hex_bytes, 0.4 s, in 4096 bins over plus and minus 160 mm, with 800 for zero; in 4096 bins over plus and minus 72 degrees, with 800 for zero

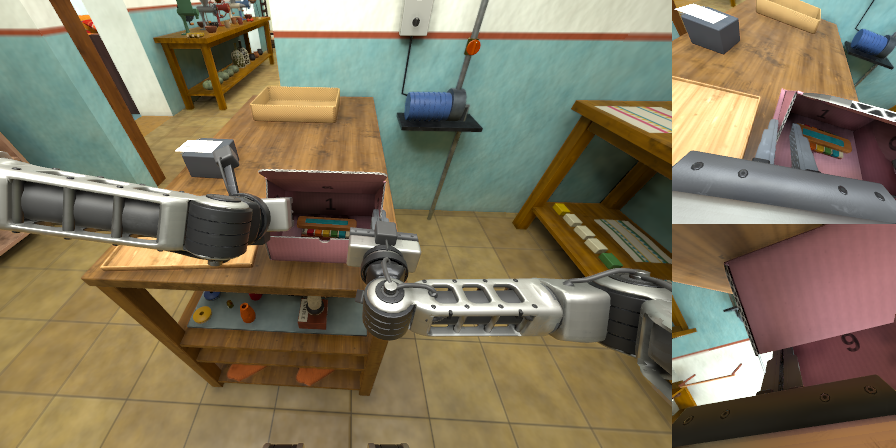R 84 326 368, 9 12 99, -99 -5 9, 2. L -122 307 372, 2 56 83, 100 -5 0, 18. Base. Head 0 43. Camera 425, 0 68 73, 100 0 0

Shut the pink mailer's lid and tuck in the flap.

800800800800800800FFC80E7165E3800800800D61800800800800800
